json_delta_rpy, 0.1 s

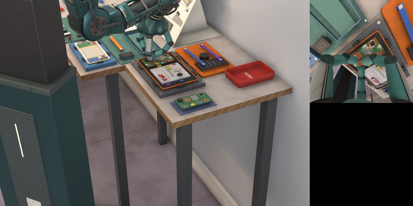R 392 -81 37, 0 0 -100, -32 -95 0, 13, tips 0 -17 136, 9 5 136, -15 9 136. Base. Camera -898 -745 836, 74 38 -56, 44 -90 -4

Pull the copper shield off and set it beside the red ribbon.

{"arm": {"position": {"x": -5.3, "y": -4.6, "z": -0.1}, "rotation": {"roll": 0.0, "pitch": 0.0, "yaw": -3.8}, "grip": 0.00, "index": {"index_x": 1.0, "index_y": 0.5, "index_z": 0.6}}}
